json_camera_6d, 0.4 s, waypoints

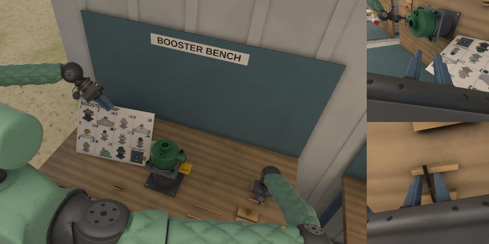R 380 380 1402, -3 69 73, -96 -22 17, 24. L -328 -66 1255, 66 67 33, -65 30 70, 24. Base. Camera 1997, 4 -71 -70
{"right": {"position": [0.380, 0.380, 1.402], "rotation": [-0.276, 0.694, -0.665, -0.961, -0.219, 0.170], "gripper": 0.024}, "left": {"position": [-0.328, -0.066, 1.255], "rotation": [-0.371, 0.675, -0.637, -0.653, 0.298, 0.696], "gripper": 0.024}, "base": [0.000, 0.000, 0.000]}

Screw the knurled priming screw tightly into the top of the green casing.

{"right": {"position": [0.380, 0.375, 1.397], "rotation": [-0.276, 0.694, -0.665, -0.961, -0.219, 0.170], "gripper": 0.024}, "left": {"position": [-0.328, -0.067, 1.255], "rotation": [-0.370, 0.675, -0.638, -0.657, 0.296, 0.694], "gripper": 0.024}, "base": [0.000, 0.000, 0.001]}
